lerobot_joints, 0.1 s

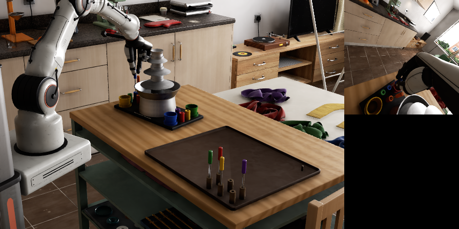R joints -11 38 79 9 26 -26, 822 194 1036, 7 4 -100, 94 32 8, 2, tips 21 55 176, 34 80 178, 9 78 177, -14 61 80, -31 59 72. Torso joints 595. Base. Camera -938 -1165 1703, 78 51 -37, 55 -84 0
{"j1.pos": -10.9, "j2.pos": 38.4, "j3.pos": 78.6, "j4.pos": 8.5, "j5.pos": 25.9, "j6.pos": -25.9, "grip.pos": 2, "thumb_x.pos": 21.0, "thumb_y.pos": 55.3, "thumb_z.pos": 176.3, "index_x.pos": 33.8, "index_y.pos": 79.8, "index_z.pos": 178.0, "middle_x.pos": 8.7, "middle_y.pos": 77.6, "middle_z.pos": 177.3, "ring_x.pos": -14.1, "ring_y.pos": 60.7, "ring_z.pos": 79.9, "little_x.pos": -31.0, "little_y.pos": 59.3, "little_z.pos": 72.5, "t1.pos": 595.0, "forward.pos": 0.0, "left.pos": 0.0, "turn_left.pos": 0.0}

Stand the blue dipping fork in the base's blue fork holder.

{"j1.pos": -10.9, "j2.pos": 39.0, "j3.pos": 79.2, "j4.pos": 9.8, "j5.pos": 24.5, "j6.pos": -26.5, "grip.pos": 0, "thumb_x.pos": 22.0, "thumb_y.pos": 57.8, "thumb_z.pos": 175.3, "index_x.pos": 32.8, "index_y.pos": 77.1, "index_z.pos": 176.9, "middle_x.pos": 8.8, "middle_y.pos": 78.0, "middle_z.pos": 177.1, "ring_x.pos": -14.2, "ring_y.pos": 59.6, "ring_z.pos": 84.0, "little_x.pos": -30.0, "little_y.pos": 57.7, "little_z.pos": 76.0, "t1.pos": 595.0, "forward.pos": 0.2, "left.pos": 0.0, "turn_left.pos": 0.0}
